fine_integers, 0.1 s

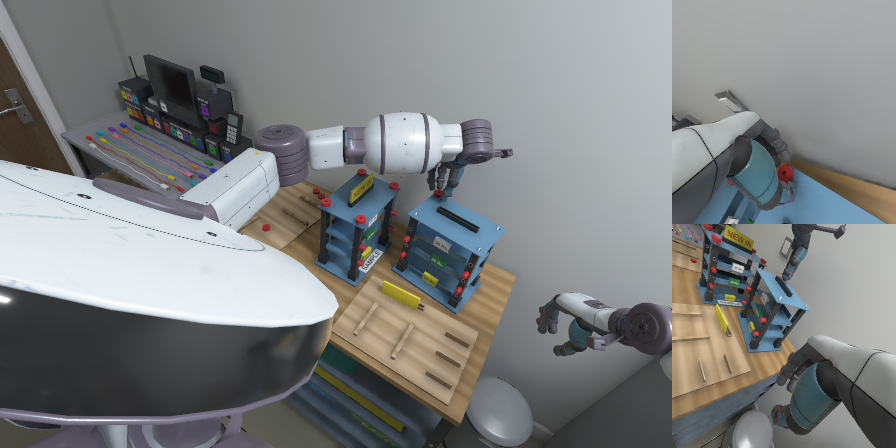R 732 -244 196, 1 0 -100, 67 74 1, 31, tips 22 32 153, 33 84 154, 9 83 154. L 902 193 272, 1 -2 -100, -54 -84 1, 34, tips 21 -31 153, 34 -85 155, 9 -86 155. Base. Camera 68 -180 890, 54 51 -67, 72 -69 5
73178,-24420,19611,11344,29253,70,3090,2179,3202,15271,3343,8351,15448,929,8314,15416,90207,19260,27198,29993,-8855,183,3431,2130,-3075,15340,3399,-8522,15501,900,-8570,15459,0,0,0

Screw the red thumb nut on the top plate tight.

73195,-24398,19659,11341,29250,87,3067,2173,3224,15265,3345,8344,15450,930,8307,15420,90142,19208,27098,31363,-2028,-1,3406,2111,-3087,15372,3397,-8515,15503,900,-8575,15455,0,12,2
